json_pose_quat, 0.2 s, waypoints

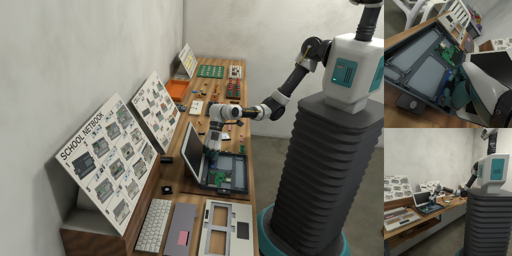R 530 -257 20, 8 -8 -99, 71 70 0, 12, tips 17 28 106, 17 65 108, 6 45 63, -10 43 56, -22 41 51. Base. Camera 1289 524 810, -54 -67 -50, -79 61 3
{"arm": {"position": [0.530, -0.257, 0.020], "rotation": [0.054, 0.387, 0.920, -0.020], "gripper": 0.012, "thumb": [0.017, 0.028, 0.106], "index": [0.017, 0.065, 0.108], "middle": [0.006, 0.045, 0.063], "ring": [-0.010, 0.043, 0.056], "little": [-0.022, 0.041, 0.051]}, "base": [0.000, 0.000, 0.000]}

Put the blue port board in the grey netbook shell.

{"arm": {"position": [0.528, -0.257, 0.003], "rotation": [0.048, 0.386, 0.921, -0.019], "gripper": 0.000, "thumb": [0.018, 0.036, 0.103], "index": [0.019, 0.056, 0.104], "ring": [-0.010, 0.044, 0.056], "little": [-0.021, 0.041, 0.052]}}
